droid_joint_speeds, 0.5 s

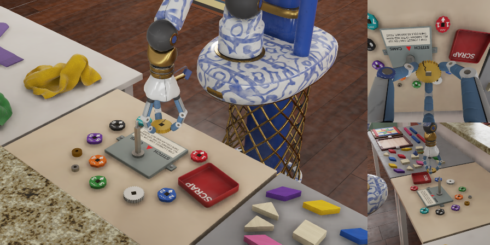R joints -17 30 -7 106 5 43 -51, 506 83 142, 2 0 -100, 54 84 1, 48, tips 0 -32 146, 27 16 146, -27 16 145. Torso joints 488. Base. Camera 1387 925 980, -62 -54 -56, -66 75 2

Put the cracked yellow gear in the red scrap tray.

[-0.44, 0.20, -0.03, -0.04, 0.10, -0.15, 0.48, 0.77, 0.000, 0.000, 0.000, 0.000, 0.000, 0.000, 0.000, 0.000, 0.000, 0.000, 0.000, 0.000, 0.000]
